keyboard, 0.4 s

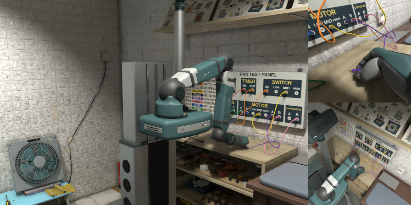R 477 446 1508, 19 52 83, 97 0 -23, 1, tips 16 35 123, 16 58 125, 7 45 63. Base. Camera 457, 0 14 99, 100 1 0

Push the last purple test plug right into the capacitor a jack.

> a1 s3 x1 thumb -1 -1 0 middle 0 -1 10
